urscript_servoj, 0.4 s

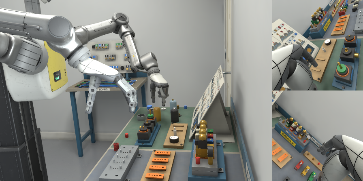R joints 65 125 -74 126 -86 40 -156, 422 -448 307, 0 0 -100, 100 0 0, 104, tips 9 -10 133, 25 112 135, 7 113 135, -11 113 131. L joints 90 72 -122 124 44 -10 49, 544 194 126, -7 -8 -99, -59 81 -2, 50, tips 11 -4 134, 16 -95 135, 7 -47 80, -11 -43 71. Torso joints 811. Base. Camera 570 -1200 535, -9 97 -24, 99 8 -8
servoj([1.1410, 2.1792, -1.2835, 2.1961, -1.5010, 0.6932, -2.7286]) # right
rq_move(0) # right
set_thumb([0.009, -0.010, 0.133]) # right
set_index([0.025, 0.112, 0.135]) # right
set_middle([0.007, 0.113, 0.135]) # right
set_ring([-0.011, 0.113, 0.131]) # right
servoj([1.5628, 1.2578, -2.1340, 2.1599, 0.7637, -0.1821, 0.8484]) # left
rq_move(131) # left
set_thumb([0.011, -0.004, 0.134]) # left
set_index([0.016, -0.095, 0.135]) # left
set_middle([0.007, -0.047, 0.080]) # left
set_ring([-0.011, -0.043, 0.071]) # left
set_torso([0.811])
set_base([0.000, 0.000, 0.0000])

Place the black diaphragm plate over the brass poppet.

servoj([1.1411, 2.1793, -1.2835, 2.1959, -1.4997, 0.6939, -2.7296]) # right
servoj([1.5925, 1.2485, -2.2313, 1.9712, 0.8629, -0.0751, 0.7784]) # left
rq_move(188) # left
set_thumb([0.014, -0.021, 0.134]) # left
set_index([0.016, -0.077, 0.135]) # left
set_middle([0.007, -0.047, 0.079]) # left
set_base([0.000, 0.000, -0.0001])
